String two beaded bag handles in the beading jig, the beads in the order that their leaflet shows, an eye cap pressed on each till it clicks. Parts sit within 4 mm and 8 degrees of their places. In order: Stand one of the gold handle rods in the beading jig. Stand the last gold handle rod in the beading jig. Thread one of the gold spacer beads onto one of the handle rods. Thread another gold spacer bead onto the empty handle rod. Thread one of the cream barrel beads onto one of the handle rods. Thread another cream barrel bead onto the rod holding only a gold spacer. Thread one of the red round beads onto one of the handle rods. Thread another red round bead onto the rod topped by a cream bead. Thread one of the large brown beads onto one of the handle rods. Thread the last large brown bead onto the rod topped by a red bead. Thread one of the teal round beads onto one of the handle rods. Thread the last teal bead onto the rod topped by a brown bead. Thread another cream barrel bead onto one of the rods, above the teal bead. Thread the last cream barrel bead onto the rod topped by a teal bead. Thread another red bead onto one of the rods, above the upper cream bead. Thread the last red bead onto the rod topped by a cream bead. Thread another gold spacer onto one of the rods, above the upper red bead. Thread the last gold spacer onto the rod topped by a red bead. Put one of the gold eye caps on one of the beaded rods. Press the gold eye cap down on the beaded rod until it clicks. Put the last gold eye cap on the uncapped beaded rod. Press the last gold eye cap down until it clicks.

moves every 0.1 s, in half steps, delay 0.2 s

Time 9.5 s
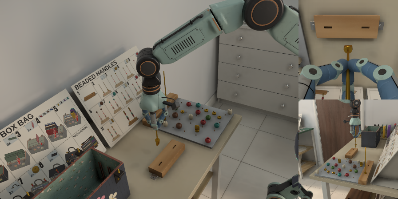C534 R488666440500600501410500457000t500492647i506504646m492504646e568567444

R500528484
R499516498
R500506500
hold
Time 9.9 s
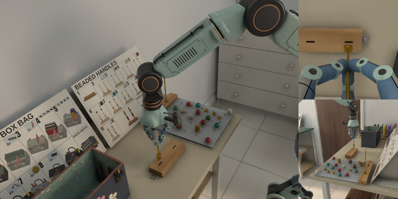C534 R488671434500600500410500457000t500492647i506504646m492504646e566569441

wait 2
R500502500
R502506499500502500500
R501510498
R501508498
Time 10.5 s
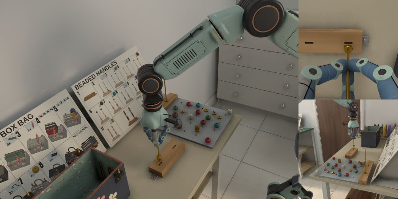C534 R488672434500600500410500457000t500492647i506504646m492504646e566569441

R500508500
R500508500
R500510500
R500512500
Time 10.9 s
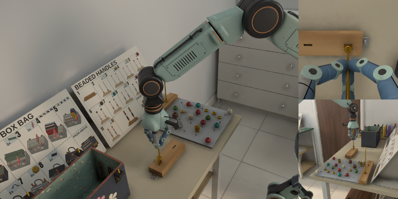C534 R488674434500600500409500458000t500492647i506504646m492504646e565570441

R500512500
R500510500
R500510500
R500512500
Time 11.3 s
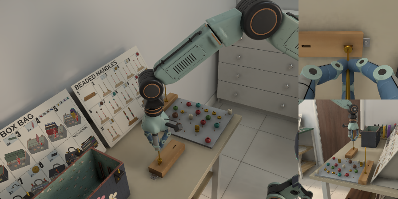C534 R488677434500600500409500458000t500492647i506504646m492504646e564571441

R500512500
R500510500
R500510500
R500510500
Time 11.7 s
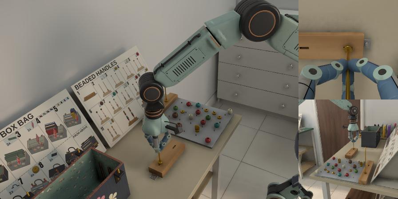C534 R488679434500600500409500458000t500492647i506504646m492504646e563572441

hold
hold
R500500500
hold
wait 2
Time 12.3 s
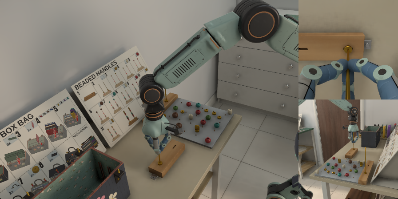C534 R488680434500600500409500458003t500491647i508505647m491505646e563573441

Rt499506497i493496496m507496496
Rt500502499i498499499m502499499
Rt500499500i501501500m499501500
Rt500497500i503502500m497501500
Rt500494500i505503500m495502500
Rt500485500i513507500m487507500
Rt500488500i511506500m490506500
hold
Ri503502500
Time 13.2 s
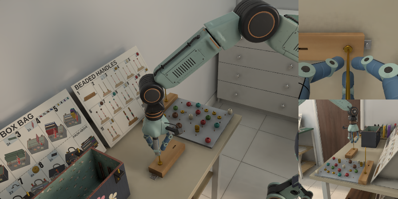C534 R488680434500600500409500458027t500478647i518510647m481511646e563573441

hold
R500500500
R500490500
R500474500
R500446500
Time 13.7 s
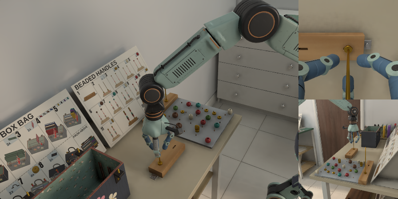C534 R488680434500600500409500458030t500477647i520511647m480511646e564572441

R500422500
R500404500
R501402504
R504414524
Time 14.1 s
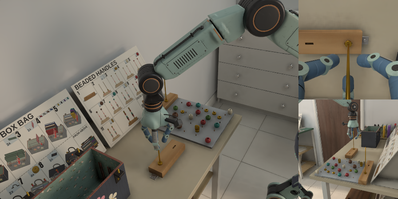C534 R488666434500600500409500458030t500477647i520511647m480512646e569566441

R505436550
R507466579
R510488599
R512498605500498500500
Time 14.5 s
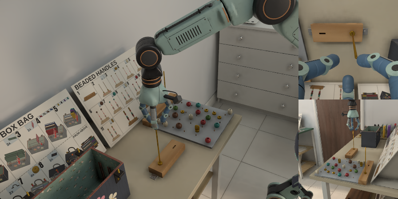C534 R489649444500600500409500458030t500477647i520511647m480512646e573561446

R512502605
R512504605
R512502605
R512502605
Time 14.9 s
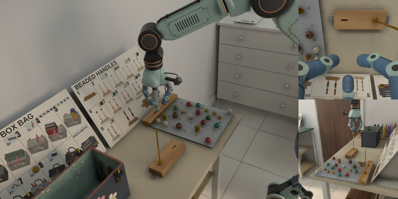C534 R491649465499600500410499457030t500477647i520511647m480512646e575561455

R512502605
R512502605502498499500
R511502601
R512502603
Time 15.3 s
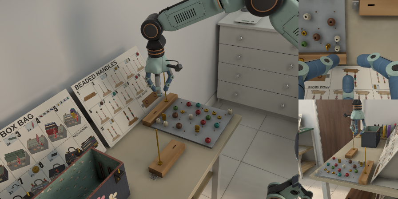C534 R494649489500600500410500457030t500477647i520511647m480512646e574564465

R513502606500500500500
R512500605
R512502603
R509502595
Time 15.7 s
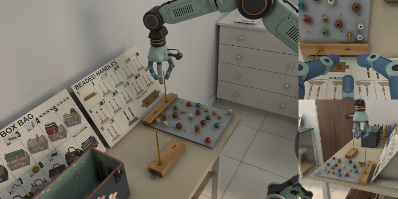C534 R496650515500600499410500456030t500477647i520511647m480512646e573571476

R509502585
R506502559
R503502532
R502500514
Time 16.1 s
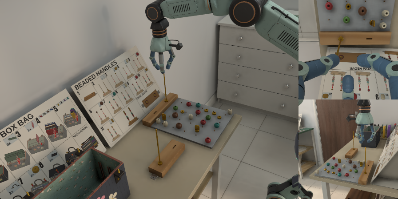C534 R498650531500600499410500456030t500477647i520511647m480512646e571580485

hold
R500500500500498500500
hold
hold
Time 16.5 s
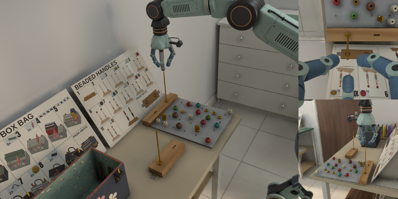C534 R498650534500600500410500456030t500477647i520511647m480512646e571582486

R500512500t500505500i496498500m504498500
R500526500
R498550501
R498572501t500505498i495497498m505497498
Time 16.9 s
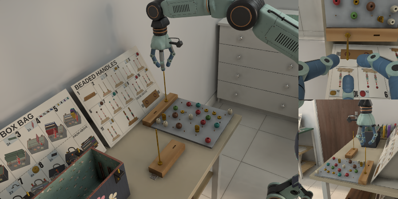C534 R498653534500600500411500455025t500480647i518510647m482510646e571582487

R498588501t500500499i499499500m501499500
R500590500t500499500
R500576500m499501501
R500558500
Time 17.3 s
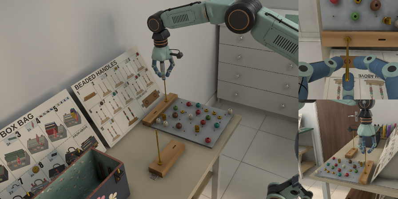C534 R498671535500600500411500455019t500482646i515509646m485509646e569587488

R500538500
R500522500
R500510500
hold
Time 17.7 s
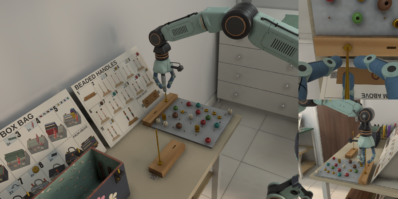C534 R498680535500600500411500455020t500481647i515509647m484509646e567590489

hold
Rt500505500i496498500m504498500
hold
Rt500505500i496497500m504497500
Rt500505500i495497500m504497500
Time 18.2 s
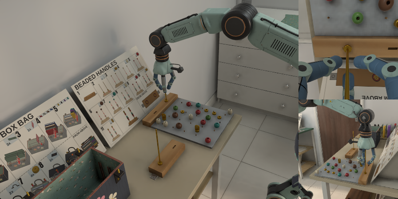C534 R498680535500600500411500455015t500485647i513508647m487508646e567590489

Rt500505500m504497500
Rt500505500i495497500m504498500
Rt500501500i495497500m504498500
Ri495497500m504498500
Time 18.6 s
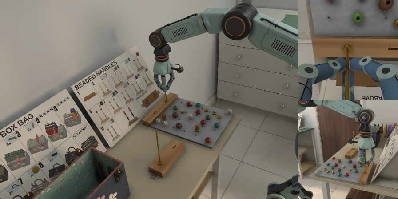C534 R498680535500600500411500455004t500490647i509505647m491505647e567590489

Rt500499499i499500499m505497500
Rt500505498i495498497m503498498
Rt500509496i491495494m507496495
Rt500511495i488493492m510494492
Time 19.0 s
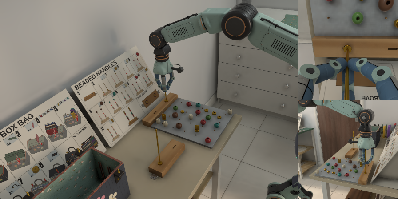C534 R498680535500600500411500455000t500491647i506504647m494504646e567590489

hold
Ri489492493
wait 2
R500488500
R500472500
R499450498t500507497i493494495m506495496
R501438487
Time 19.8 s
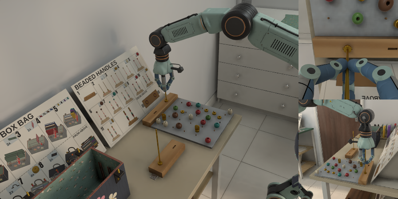C534 R498677534500600500411500455000t500491647i506504647m494504646e568589488

R502440456500502500500
R504456422
R504476401
R504492395t500509496i492493495m508494495
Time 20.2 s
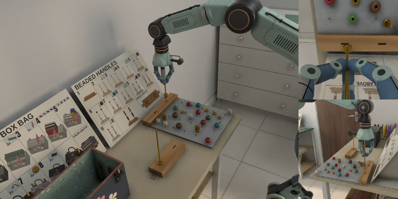C534 R499666525500600500410500456000t500490647i506503647m493504646e571578482

R504500393t500510495i490492493m509493494
R504500393
R504500393
R504500393500502500500
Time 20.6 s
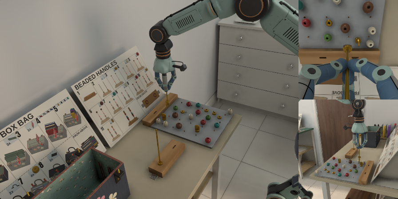C534 R500665504500600500410500456000t500491647i506503647m493504646e574567470

R505500391
R506498393t500509495i491493494
R504498393i490492493
R504502395t500508496i492493495m508494495
